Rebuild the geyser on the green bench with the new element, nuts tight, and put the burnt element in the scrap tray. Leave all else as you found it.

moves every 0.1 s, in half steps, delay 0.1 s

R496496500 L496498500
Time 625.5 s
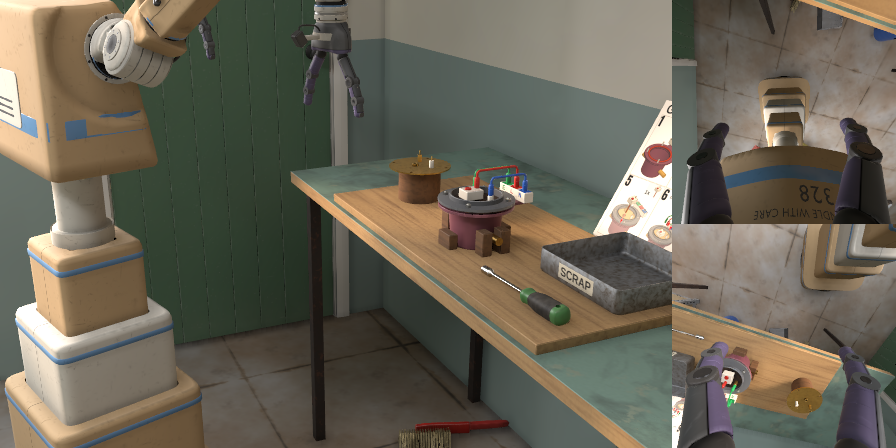C520 R497571619500600500436500577126t500426646i500574647e467494573 L423555685500600500564500423126t500575646i500426647e369484707

R496498500
Re505498502 L496500500e505498502
Re507494501 Le508494507
Re510490502 Le512490512
Re513488501 Le513486514
R498498501e515484500 Le516482515
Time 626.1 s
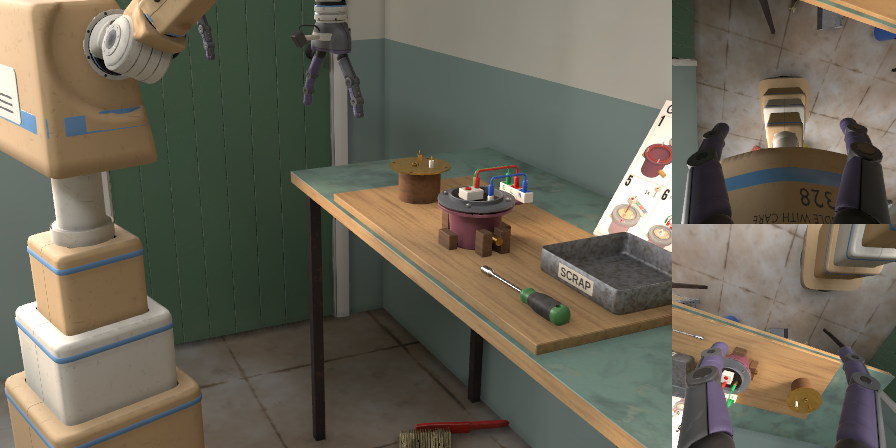C520 R497571619500600500436500577126t500426646i500574647e467493573 L423555685500600500563500423126t500575646i500426647e370483709

Re515482500 Le516480517
Re515478500 Le517478519
R496498500e515478500 L496500502e518478516
Re516478501 Le518478516
Re516478501 Le519478513
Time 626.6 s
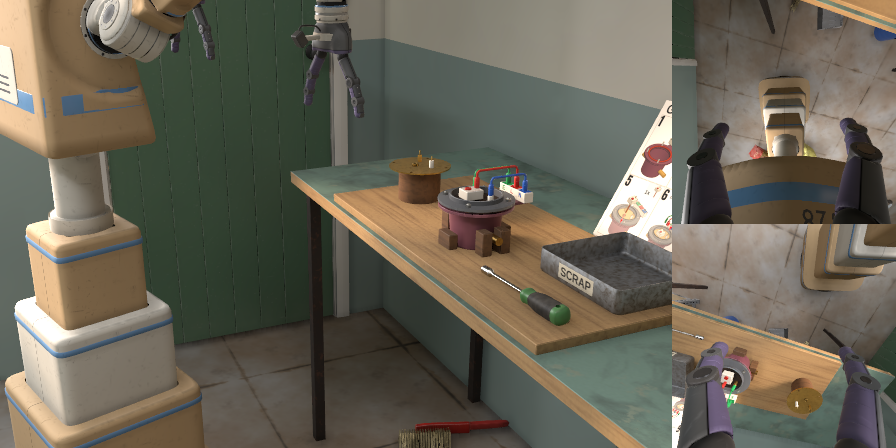C520 R497572619500600500436500577126t500426646i500574647e471487573 L423555685500600500564500423126t500575646i500426647e373477713

Re517476503 L496496500e519476513
Re515478504 Le518478511
R496496500e513480505 Le517482508
Re511482504 Le514484507
Re511484504 Le513486505
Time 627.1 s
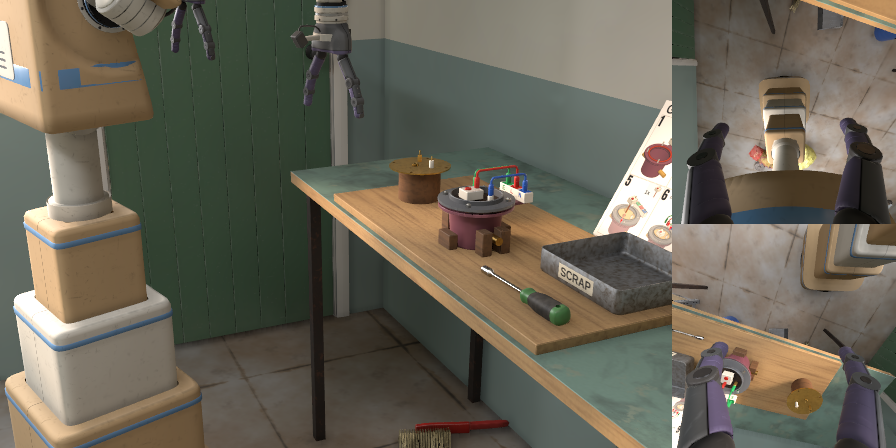C520 R497572619500600500436500577126t500426646i500574647e475481573 L423555685500600500564500423126t500575646i500426647e377471717

Re509488505 L496496500e511488504
Le507492501
R497494499
R496494500
hold
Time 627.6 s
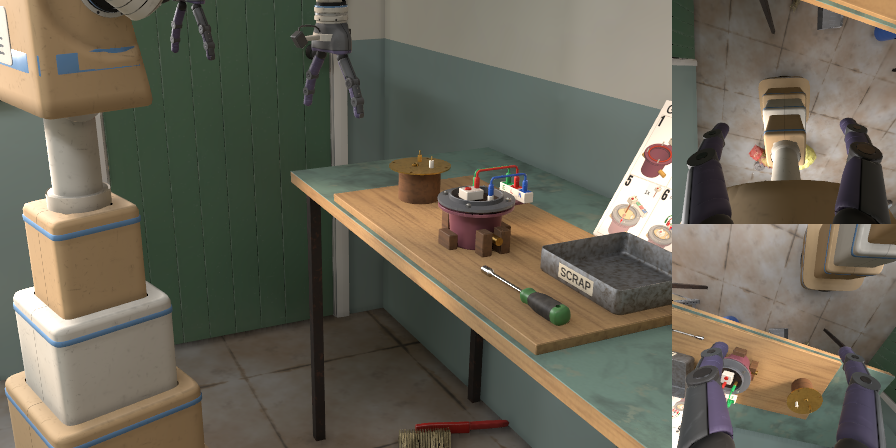C520 R497572619500600500436500577126t500426646i500574647e476478573 L423555685500600500564500423126t500575646i500426647e379468718

hold
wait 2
R498496501502498499500
R500492500504496498500
R502488499508494499500
R504484498513490499500e493498475
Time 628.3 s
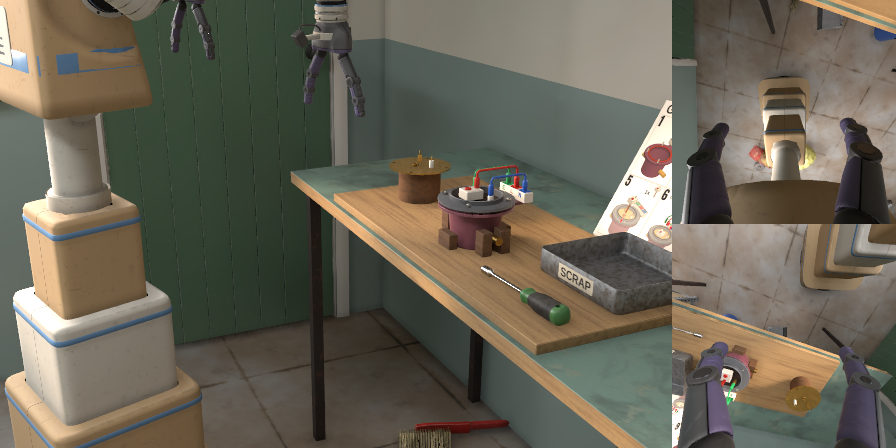C520 R497571619500600502435499576126t500426646i500574647e476478572 L423555685500600500564500423126t500575646i500426647e379468718

R506482499517486499500e490496467
R508478503521482497500e485500458
R507474506526476495500e481508449
R507470510532472492500e477514440
R505468515537468490500e477522434
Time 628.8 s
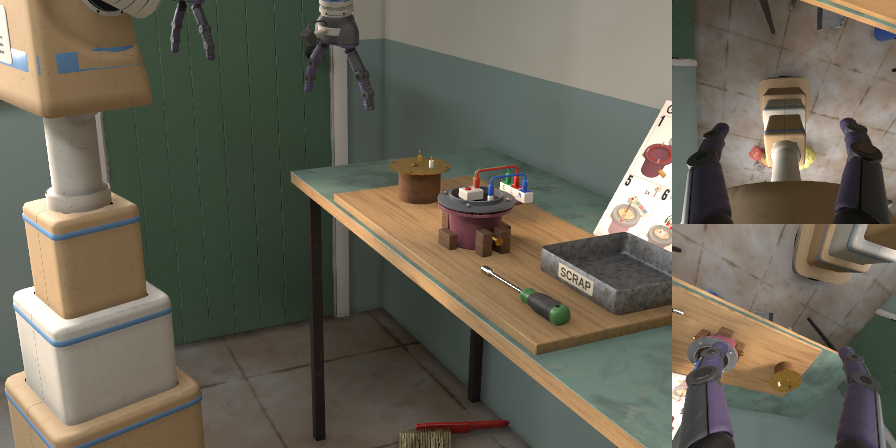C520 R500566620501598520423487563126t500426646i500574647e472479562 L423555685500600500564500423126t500575646i500426647e379468718

R502466523542464485500e477532434
R499462531546460481500e477542434
R496460535547460479500e479552439
R495462537551462477500e482568442
R495470537549468478500e488582450
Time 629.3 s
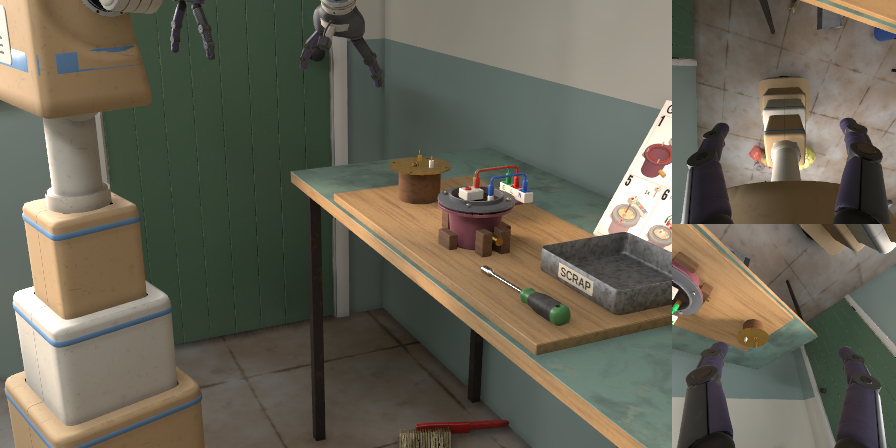C520 R501557628501582557406482528126t500426646i500574647e466487546 L423555685500600500564500423126t500575646i500426647e379468718

R494488536544478485500
R490512535536486497500e508602483
R480536544531490510500e519612502
R468554556520492520500e528610523
R453564572513488523500e536604545
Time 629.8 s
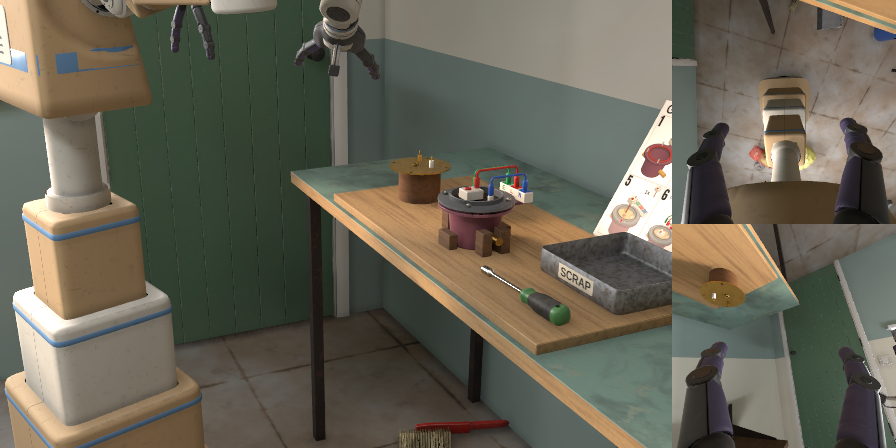C520 R498559639493559581402480506126t500426646i500574647e466511538 L423555685500600500564500423126t500575646i500426647e379468718

R434562591506478524500e545592570
R419556598500472520500e550568587
R408546601492464512500e553546603
R399538596488458503500e555522616
R401532582483456497500e548502621
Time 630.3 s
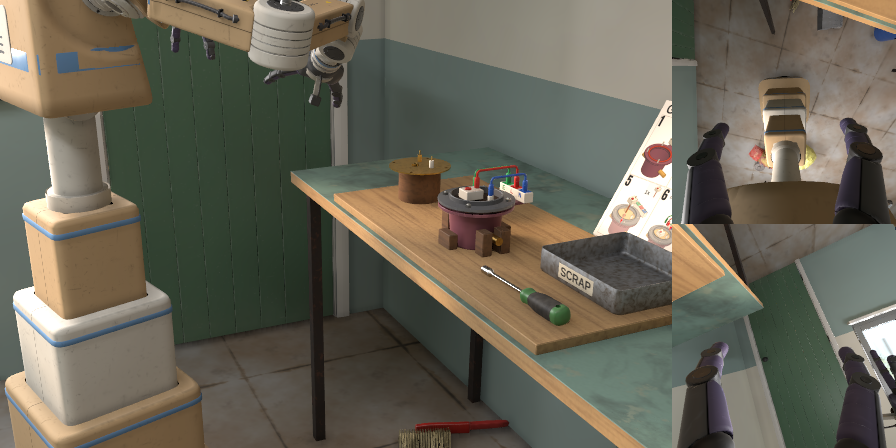C520 R479574663464555576408464483126t500426646i500574647e478532556 L423555685500600500564500423126t500575646i500426647e379468718

R411530565479456488500e539484621
R421530549475456478500e535462625
R440528532472456471500e524444621
R464524517470460468500e512434613
R486520504469466461500e503426604
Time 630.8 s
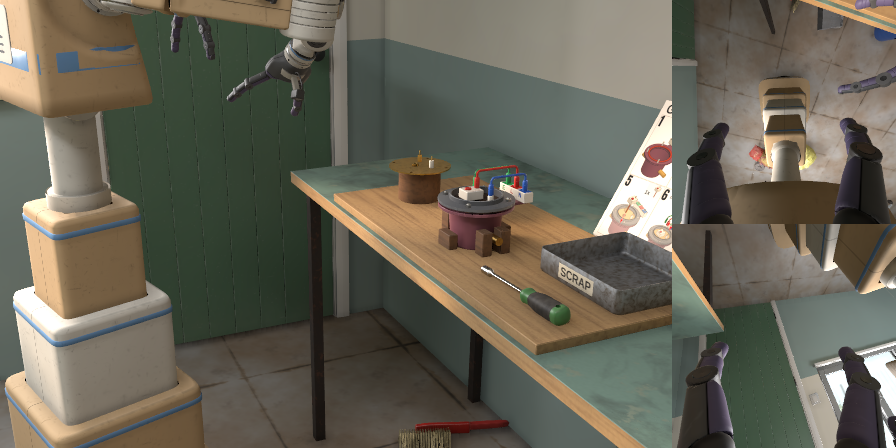C520 R460583676450574545416471454126t500426646i500574647e487526587 L423555685500600500564500423126t500575646i500426647e379468718

R508516494470472459500e497422591
R525508487471476456500e486418581
R539498484475480459500e479426571
R547492483476484461500e475430562
R550484484479488463500e475438551
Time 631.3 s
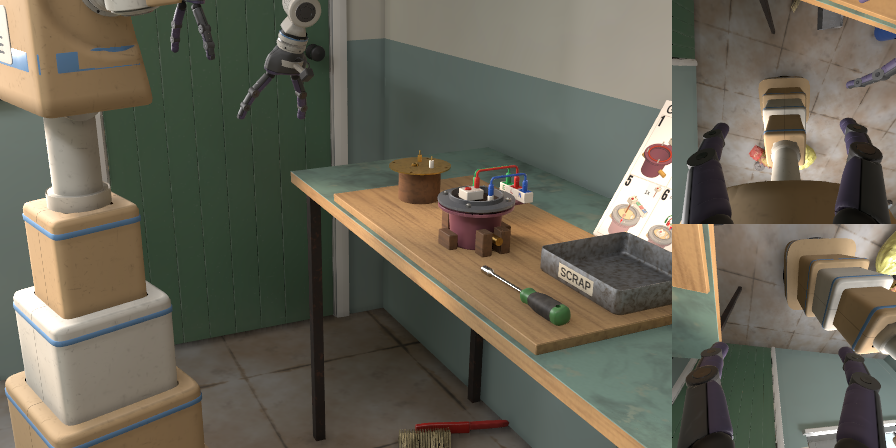C520 R466587673473595515420487441126t500426646i500574647e486507608 L422555685500600500564500423126t500575646i500426647e379468717

R548480485482490464500e475448542
R540480486485494472500e476458535
R532482488487496477500e479466527
R523484492493498484500e485476520
R512488497496498491500
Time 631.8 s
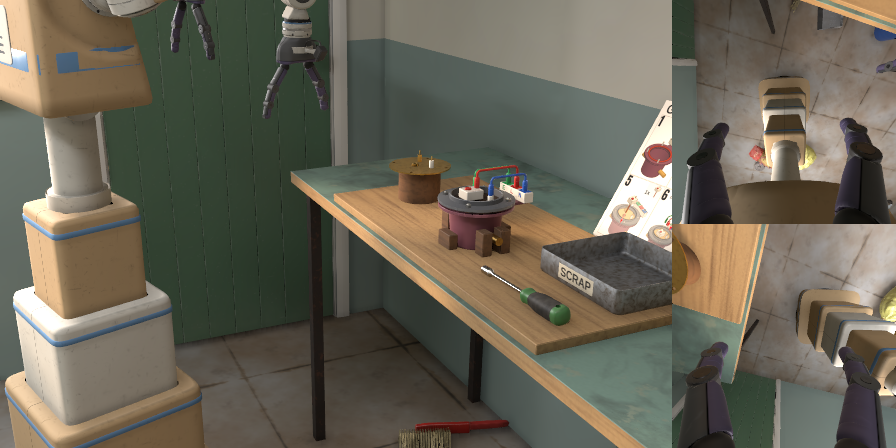C520 R478583669497600501422499437126t500426646i500574647e480494617 L423555685500600500564500423126t500575646i500426647e379468717

R502494499498500496500
hold
hold
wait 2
R493496499
R491494500
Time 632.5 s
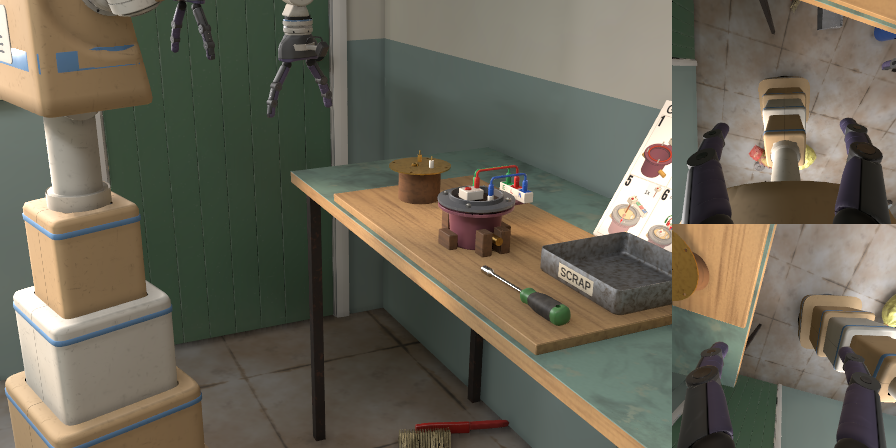C520 R479582669500600500423500437126t500426646i500574647e479493618 L423555685500600500564500423126t500575646i500426647e379468717

hold
hold
hold
R484508507t500510500i500490500 L507518506492482501500t500495500i500505500
R468520517t500512500i500488500 L517538512482464504500
R453534528t500511500i500489500 L522554519476452504500t500495500i500505500
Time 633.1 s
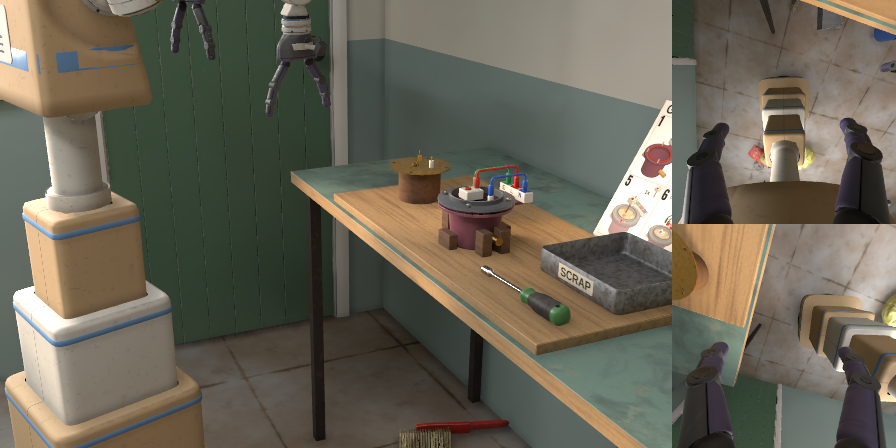C520 R478582669500600500423500437126t500428646i500571647e479493619 L423556685500600498567499425126t500573646i500427647e380469719

R446538536t500508499i500491499 L523558522474448505500t500496500i500504500
R450534529t500506500i500496500 L522558521474446505500i500504500
R459526521i500497500 L523560518474444505500t500497500i500504500
R478512510t500501501i500490501 L524558515473446503500t500497500i500504500
Rt500499500i500499500 L524558515473448503500t500497500i500504500
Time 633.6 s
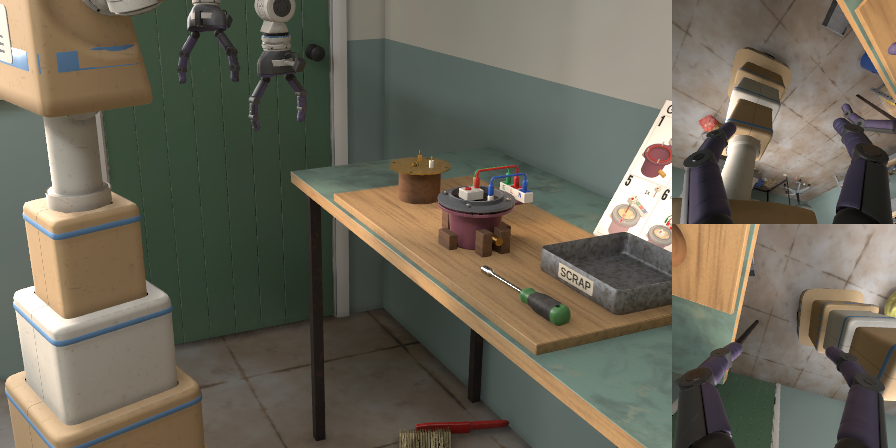C520 R467591676500600500423500437098t500443646i500558647e476499628 L430571689500597475593491464114t500566646i500435647e384487734

Rt500504500i500490500 L523558518474446505500t500497500i500504500
Rt500501499i500504499 L523560518474444505500t500497500i500504500
L523560518473446503500t500497500i500504500
L523558516475448503500t500497500i500504500
Rt500499500 L520554515477452504500t500503500i500504500
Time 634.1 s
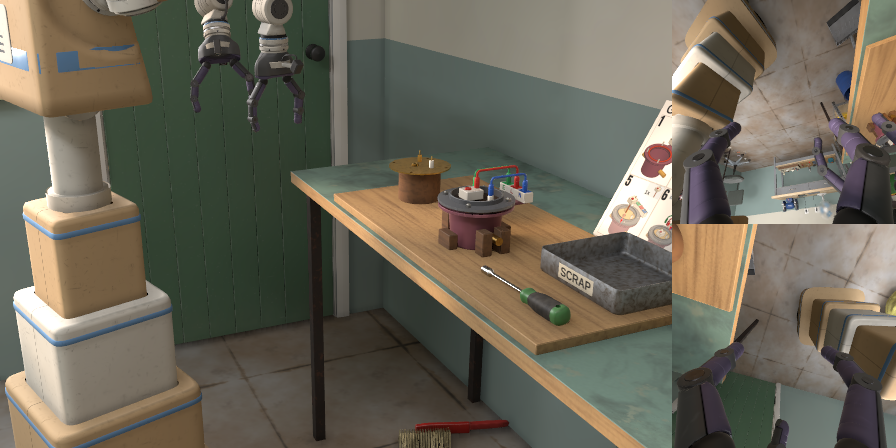C520 R466592677500600500423500437093t500444646i500554647e476499629 L437587693512589456599493513103t500561646i500441647e380507747

L517546514479456503500i500504500
L510528508486472502500i500504500
Li500504500
Li500504500
Li500504500
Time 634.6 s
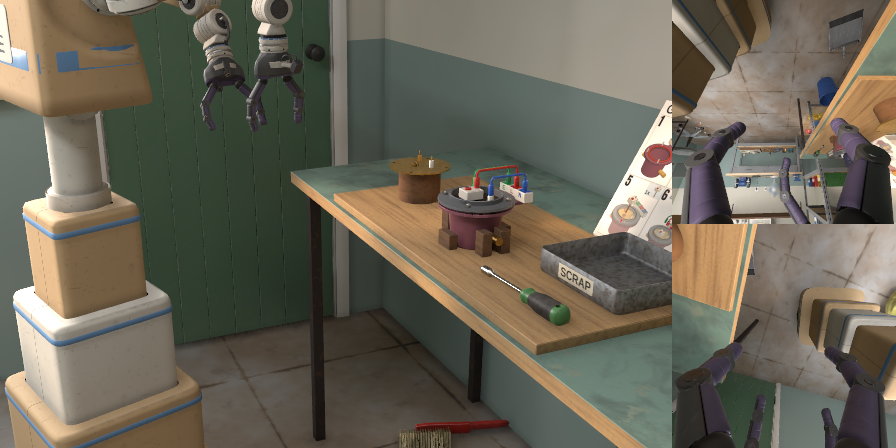C520 R466592677500600500423500437096t500443646i500556646e476499628 L442596696524582448591500542100t500564646i500447647e376520752

Li500504500
Li500505500
L497496497i500505500
R498498496 L496494495i500505500
L497494497i500505500
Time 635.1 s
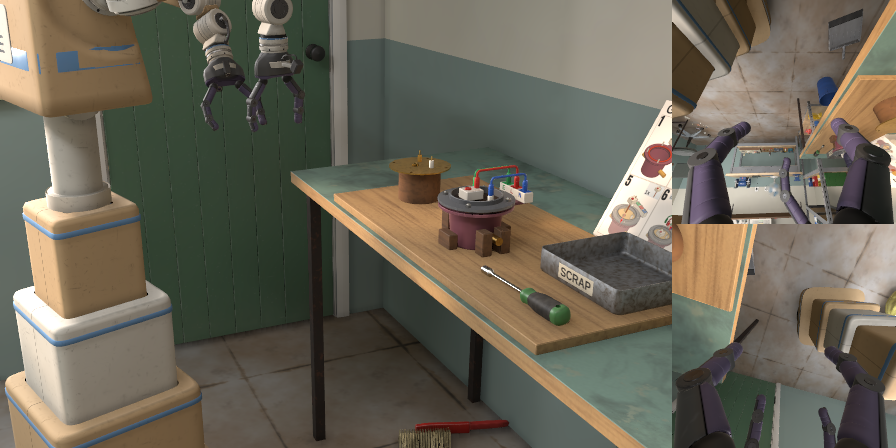C520 R466592677500600500423500437096t500443646i500556646e476499629 L442596696524582449591500542094t500564646i500453647e376520752

Li500505500
Li500505500
Li500505500
Li500505500
Li500505500 B502498499
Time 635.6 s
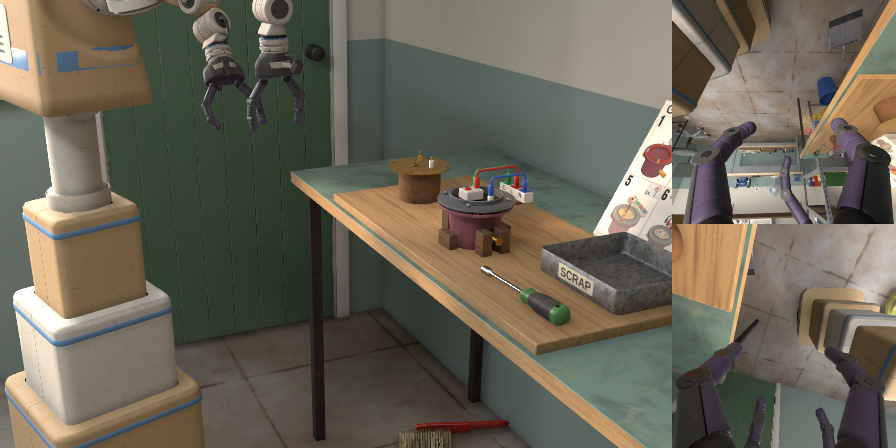C520 R466592676500600500423500437096t500443646i500556646e476499628 L442596696524582449591500542087t500564646i500460647e376520752

Li500505500 B506494497
Li500505500 B511488494
Li500505500 B516483491
R505500496 Li500505500 B521478488
Li500505500 B525474485
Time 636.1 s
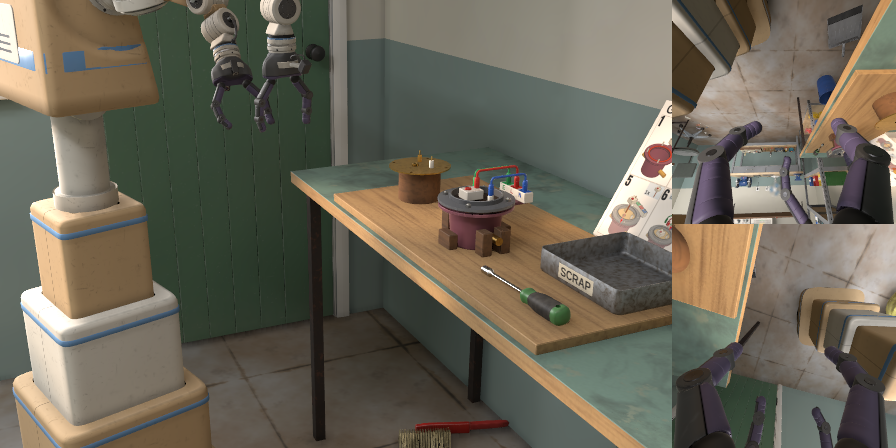C520 R472592674500600500422500438096t500443646i500556646e481499626 L448596694523582448591500541081t500564646i500467647e384520751

Li500505500 B530469483
Li500506500 B533465481
Li500506500 B536462479
Li500506500 B539460478
Li500506500 B541457477
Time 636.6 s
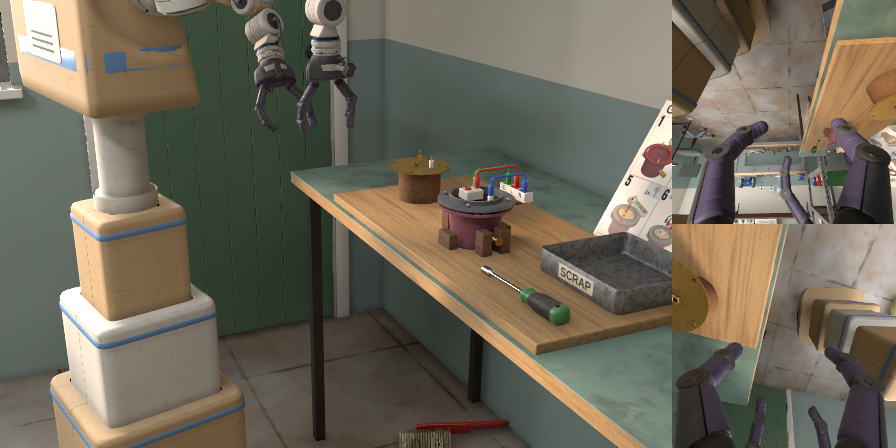C520 R497592665500600500418500443096t500443646i500556646e502500616 L473596686520582447594500535073t500564646i500475647e412520747

Li500506500 B542455476
Li500506500 B543454475
Li500506500 B544453475
Li500506500 B543454475
Li500506500 B543455476
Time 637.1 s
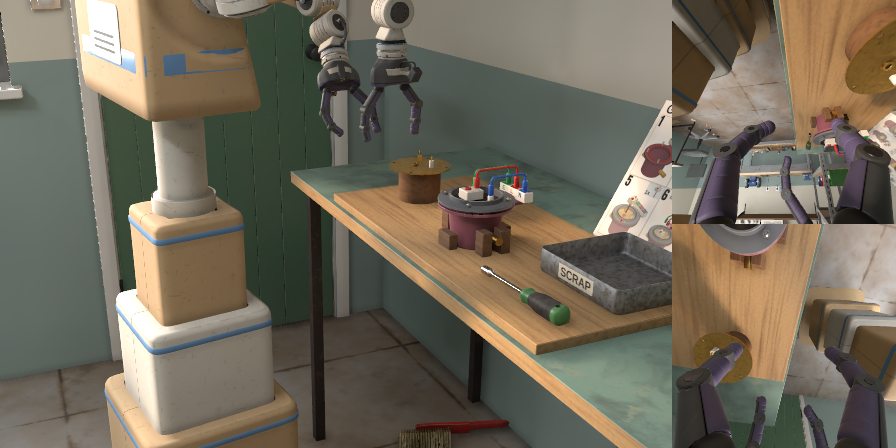C520 R529592649500600500413500450096t500443646i500556646e531499600 L508596672515582445596500527065t500564646i500483647e452520738

Li500506500 B541457477
Li500506500 B540458478
R496496500 Li500506500 B537461478
Li500506500 B533465480
Lt500484500i500508496 B530468483
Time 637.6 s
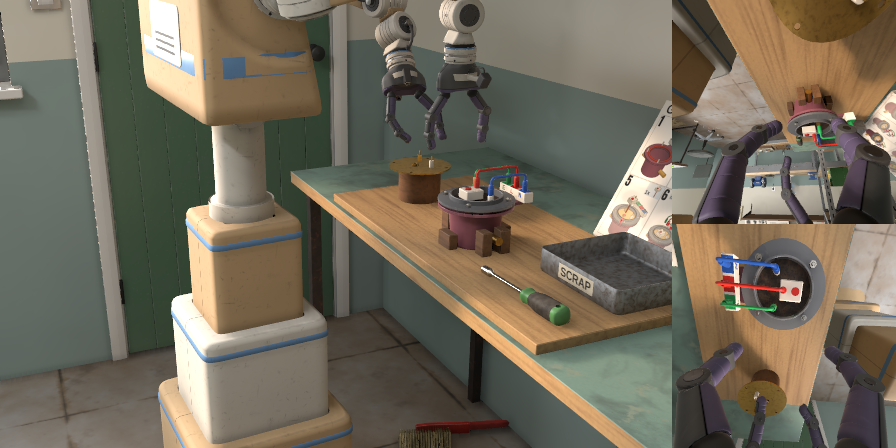C520 R559592631500600500410500457096t500443646i500556646e556499582 L540596656511582444598500519056t500564646i500491647e489520727

Lt500487500i500503500 B526472486
Lt500488499i500501500 B522478488
Lt500492499 B517483490
Lt500493500 B512487493
Lt500494500 B507492496
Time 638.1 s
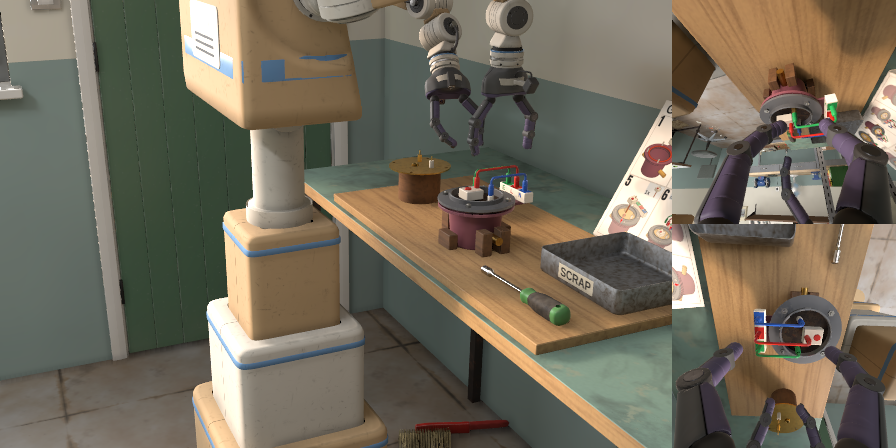C520 R577592619500600500408500462096t500443646i500556646e571499570 L558596645508582444599500514036t500549646i500496646e511520718

Lt500495500
Lt500495500
Lt500495500
Lt500495500
Lt500495500
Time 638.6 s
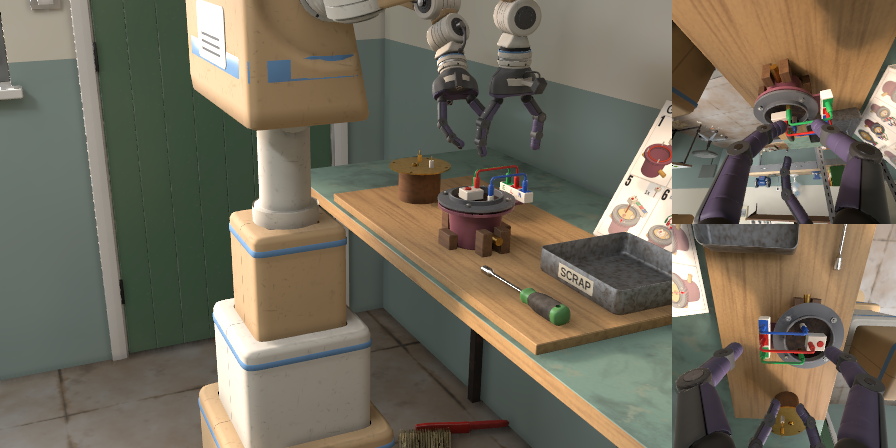C520 R579592617500600500407500463096t500443646i500556646e574499568 L561596643508582444599500513027t500540646i500496646e515520716

Lt500495500
Lt500495500
Lt500495500
Lt500495500
Lt500495500
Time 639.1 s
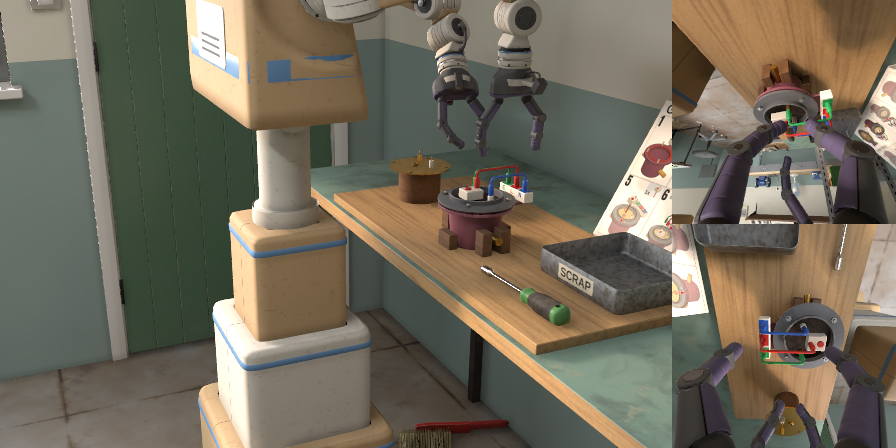C520 R579592617500600500407500463096t500443646i500556646e573499569 L561596643508582444599500513019t500532646i500496646e515520716

Lt500495500
Lt500495500
Lt500495500
Lt500495500
Lt500495500
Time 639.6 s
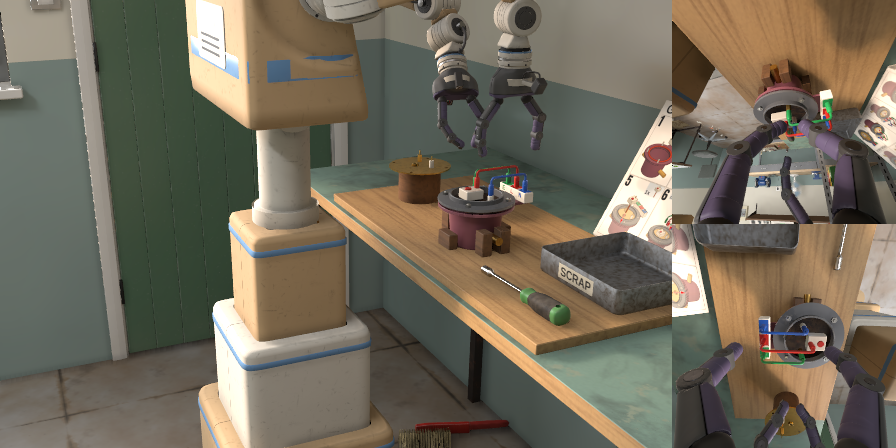C520 R579592617500600500407500463096t500443646i500556646e573499569 L561596643508582444599500513012t500524646i500496646e515520716

Lt500495500
Lt500495500
Lt500495500
Lt500495500
R497500499 L498502495t500495500
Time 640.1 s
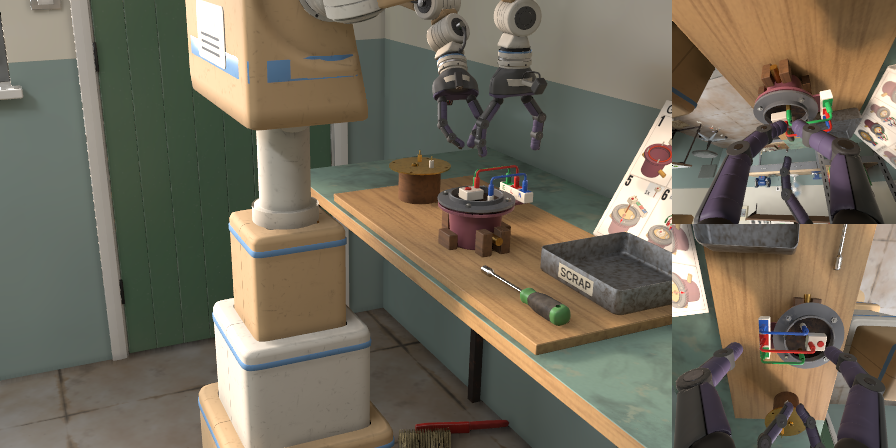C520 R579592617500600500407500463096t500443646i500556646e573499569 L561596643508582444599500513004t500517646i500496646e515520716

R498510496 L501516478t500495500
R498520495 L504528465500502500500t500495500
R499524494 L505532467t500495500
R498518495 L503528477t500495500
R497510497500502500500 L500528485t500497498i500505498
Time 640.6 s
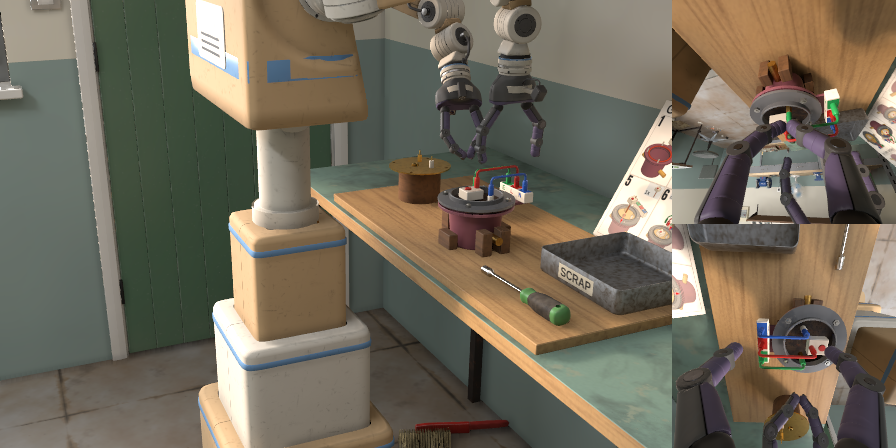C520 R579596617500600500407500463096t500443646i500556646e574502569 L562601638507582444599500512000t500510646i500495647e517523711

L499528492t500496498i500506497
L497528493
L499526494
L499526494
L498524495
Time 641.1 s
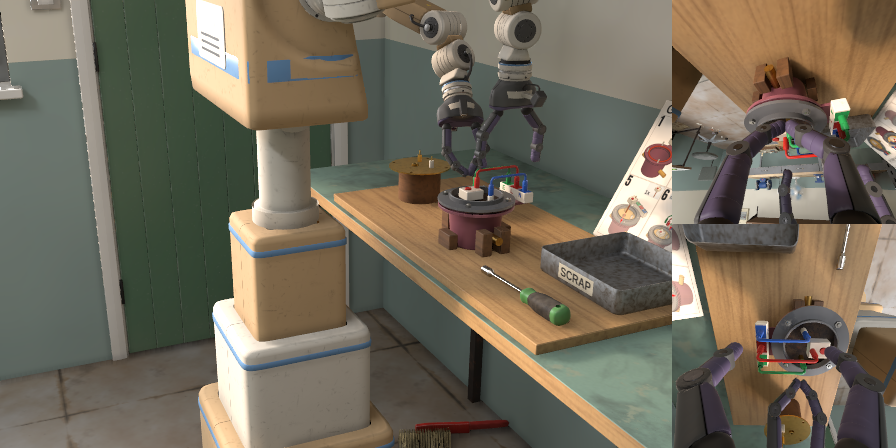C520 R579597616500600500407500463096t500443646i500556646e574503569 L562609635507582444599500512000t500509646i500496646e518528707

L497514497
hold
hold
Lt500497498i500504498
L497500499
L498504495
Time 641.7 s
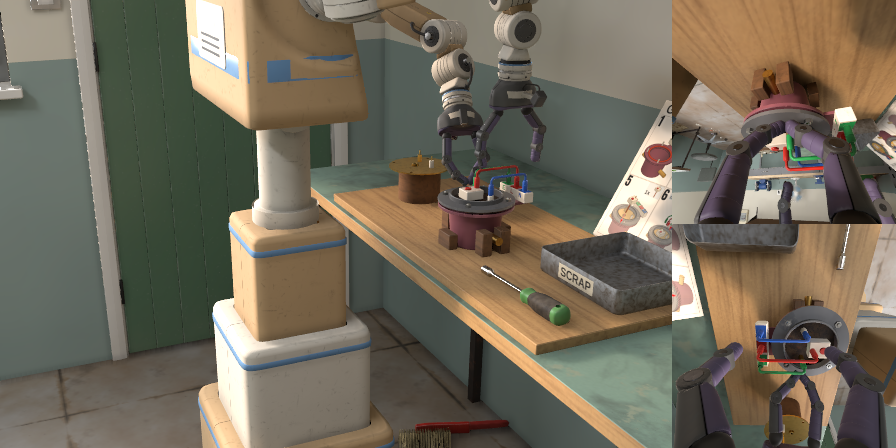C520 R579597616500600500407500463096t500443646i500556646e574503569 L562612634507582444599500512000t500509646i500496646e518531706

L499508492
L499508492
L497510493t500496499i500506498
L497510493t500487494i500520489
Lt500479489i500531480
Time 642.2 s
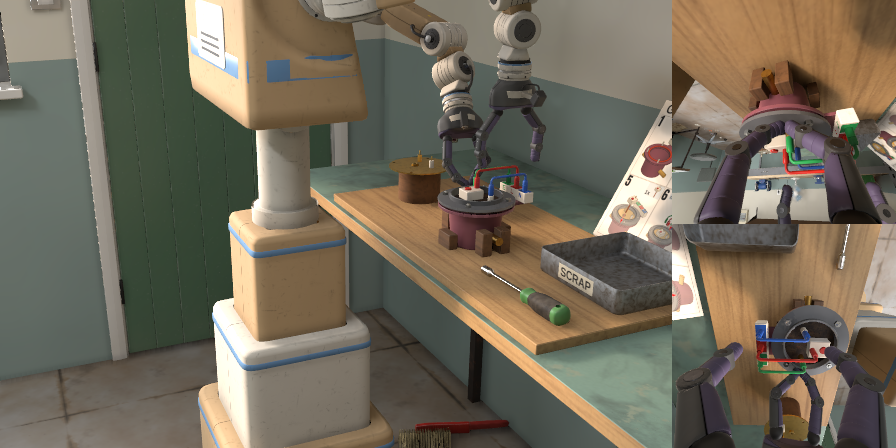C520 R579597616500600500407500463096t500443646i500556646e574503569 L563614633507582443599500513000t500508645i500495646e518531705

Lt500476486i500534476
Lt500477487i500534477
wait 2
R498516496
R499536498
R499548498
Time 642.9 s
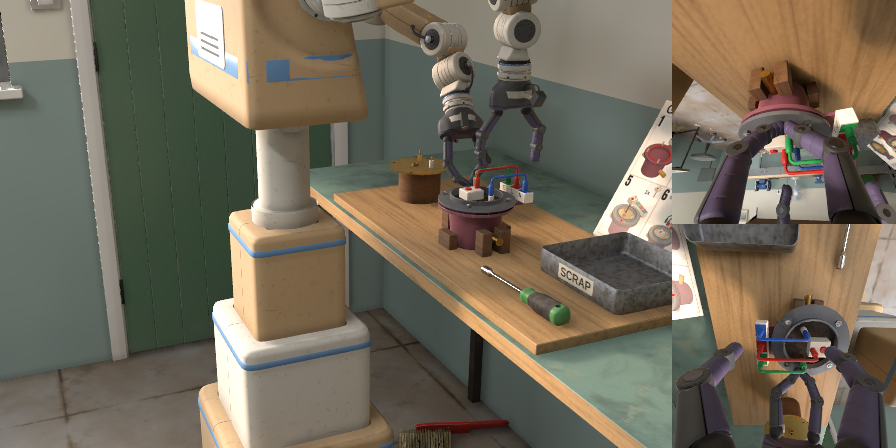C520 R579598616500600500407500463096t500443646i500556646e574504569 L563614633508582443599499513000t500506644i500496645e518532704

R499542498
R498526496 L495510494
R499508498501500497500
R499498498
hold
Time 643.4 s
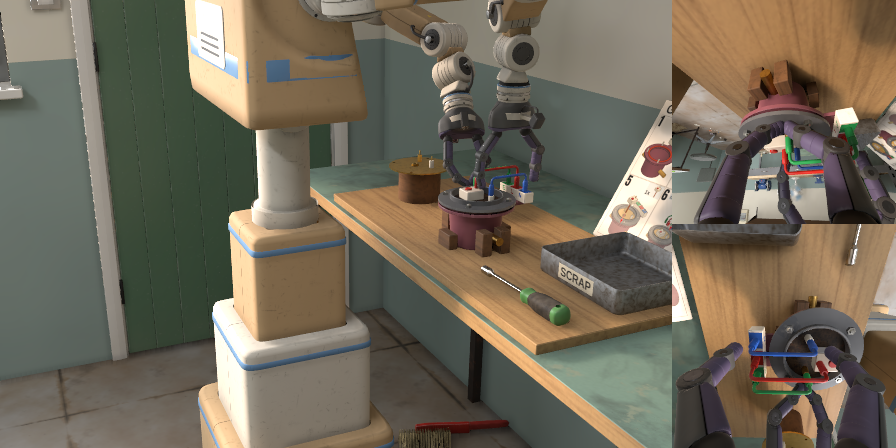C520 R579607617500600500407500463096t500443646i500556646e574510570 L563614633508582443599499512000t500506644i500496645e518532704

hold
hold
hold
R500498496
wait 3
R498508496501498502500
R497518497501496502500t500506500i500495500
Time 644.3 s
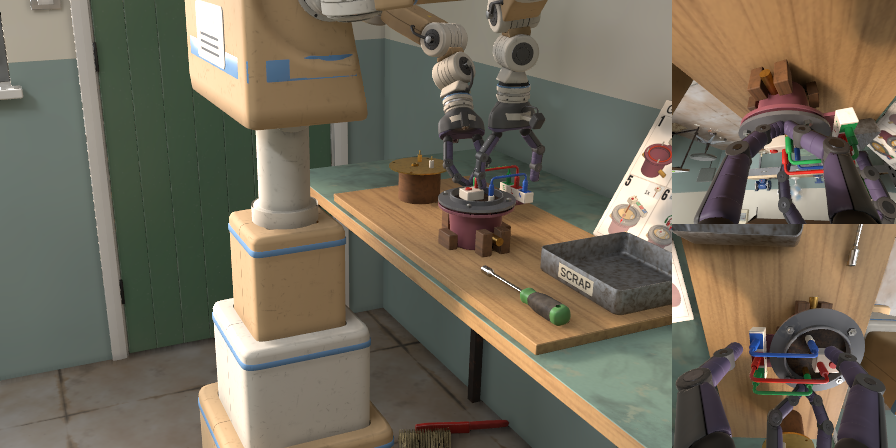C520 R579607616500600500407500463096t500443646i500556646e575510570 L563614633508582443599499512000t500506644i500496645e518532704

R497514497
Ri500494500
R499498498i500494500
Ri500494500
Rt500502500i500494500
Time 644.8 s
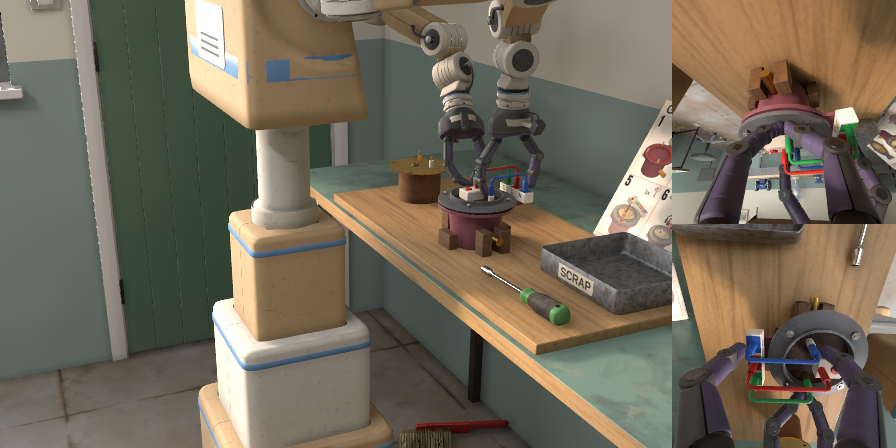C520 R579610616500600500408500462085t500448646i500550646e575512570 L563614633508582443599499512000t500506644i500496645e518532704

Rt500503500i500499500
Rt500502500i500496500
Rt500507501i500488500
Rt500512500i500479499
Rt500514500i500477498
Rt500515499i500477497
hold
Rt500515499
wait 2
R499492498
R499486498
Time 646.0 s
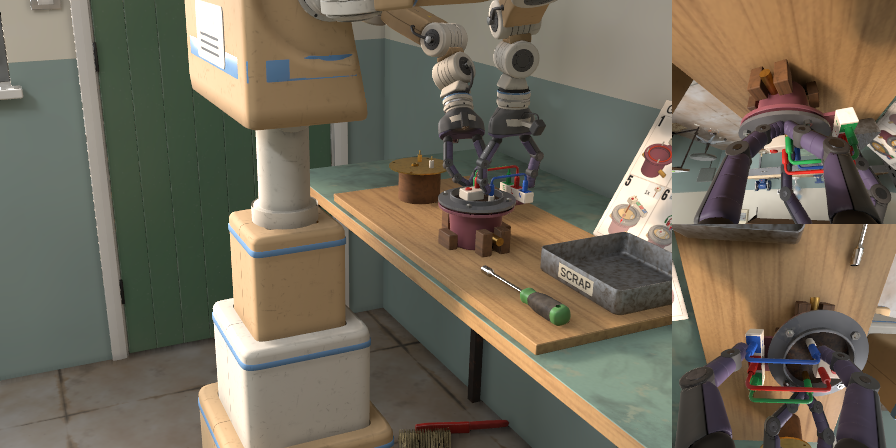C520 R579610616500600500408500462079t500450646i500546646e575512570 L563614633508582443599499512000t500506644i500496645e518532704

R499486498
hold
hold
hold
R497488499t500513500i500481499
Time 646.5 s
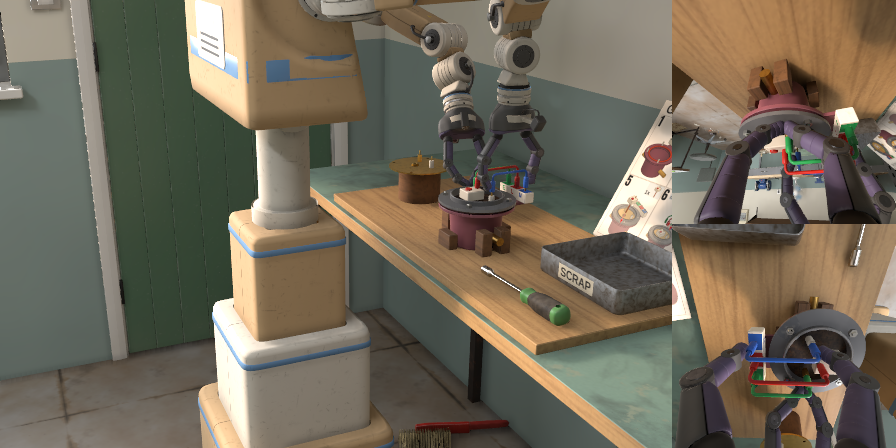C520 R579608616500600500408500462078t500450646i500546646e575510570 L563614633508582443599499512000t500506644i500496645e518532704

R498476495t500511500i500483499
R499468478t500510500i500484499 L494512496
R500472456497500499500t500509500i500485499
R501492429i500486499
R502516407497502499500t500509500i500487499
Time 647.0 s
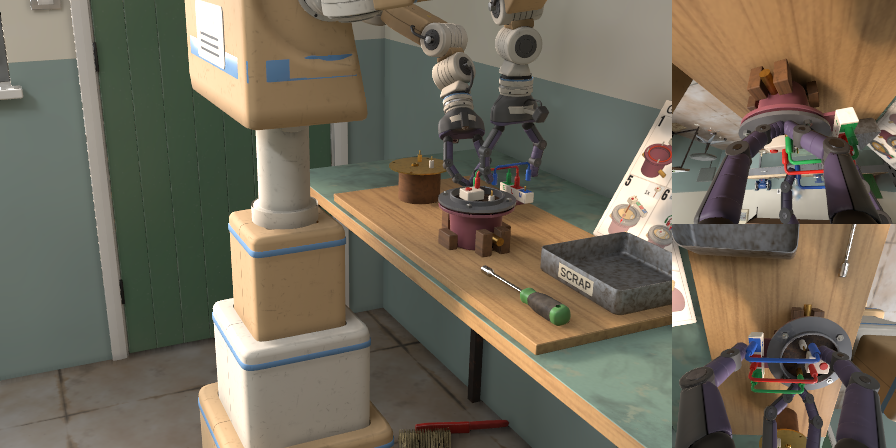C520 R579603611500600499408500462079t500450646i500546646e575507566 L563614633508582443599499512000t500506644i500496645e518532704

R501534401497502499500t500508500e508514426
R502544407496502500500i500488500e505518438
R501556434
R500572456 L494510496
R498580481
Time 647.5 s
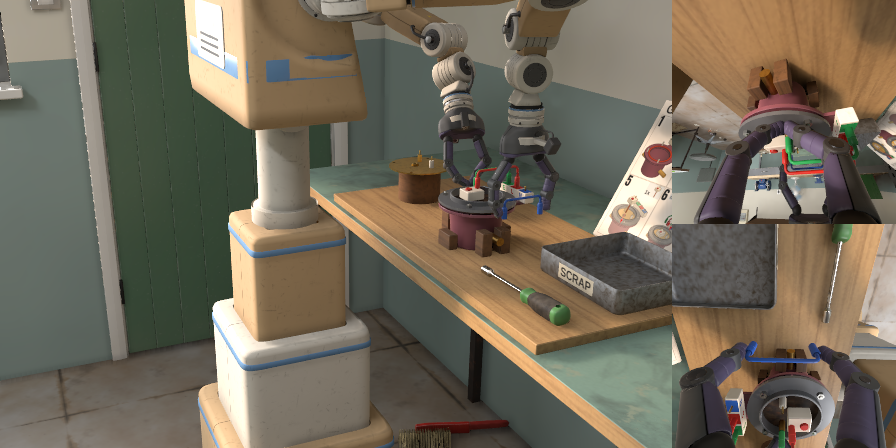C520 R580615590501600497407500463080t500450646i500546647e577511549 L563614633508582443599499513000t500506644i500496645e518532704

R499578494
R497568499e495560509
R497554499e494552501
R497536499e495532504
R497524499e496520506
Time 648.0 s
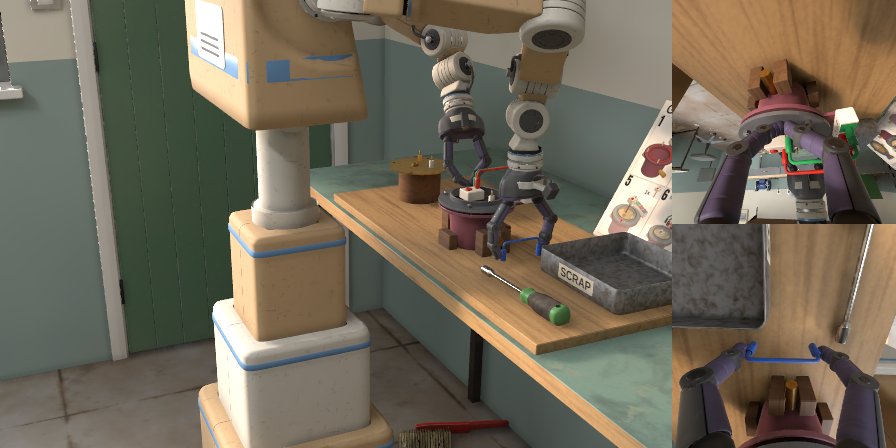C520 R580632588500600497407499463080t500450646i500546647e577525550 L563614633508582443599499512000t500506644i500496645e518532704

hold
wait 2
R499498498
hold
Rt500504500i500494500
Rt500499500i500500501
